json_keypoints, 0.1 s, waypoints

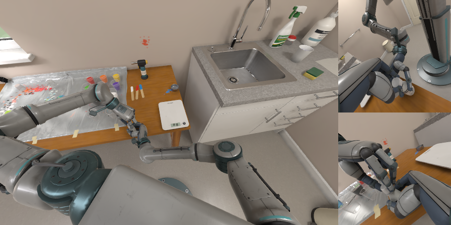R 339 356 812, 3 94 -33, 100 -5 -6, 19, tips 17 28 121, 23 58 122, 6 64 122, -10 68 119, -28 65 108. L 336 349 859, -1 -1 -100, 0 100 -1, 18, tips 17 -32 122, 25 -66 123, 6 -65 122, -8 -28 65, -16 -31 57. Camera 115 26 1454, 52 21 -83, 37 -93 0
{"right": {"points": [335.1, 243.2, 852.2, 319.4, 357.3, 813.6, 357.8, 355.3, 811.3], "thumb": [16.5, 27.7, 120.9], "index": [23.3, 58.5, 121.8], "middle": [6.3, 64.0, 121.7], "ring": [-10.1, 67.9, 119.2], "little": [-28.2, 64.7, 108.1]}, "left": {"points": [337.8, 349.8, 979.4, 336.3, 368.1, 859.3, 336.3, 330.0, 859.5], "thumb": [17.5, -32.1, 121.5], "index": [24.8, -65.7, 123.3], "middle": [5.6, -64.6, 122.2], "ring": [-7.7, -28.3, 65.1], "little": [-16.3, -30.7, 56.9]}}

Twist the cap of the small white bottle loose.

{"right": {"points": [335.6, 240.1, 847.4, 330.0, 353.9, 808.5, 350.5, 352.6, 807.1], "thumb": [18.9, 65.7, 102.4], "index": [19.5, 38.7, 113.5], "middle": [6.0, 55.8, 118.3], "ring": [-10.1, 62.1, 118.1], "little": [-26.4, 61.2, 107.1]}, "left": {"points": [339.6, 352.1, 979.0, 338.1, 362.6, 859.0, 338.4, 340.6, 859.1], "thumb": [27.1, -59.9, 108.4], "index": [20.9, -43.8, 116.9], "middle": [5.4, -50.3, 116.0], "ring": [-7.9, -28.4, 63.3], "little": [-15.6, -30.8, 57.8]}}
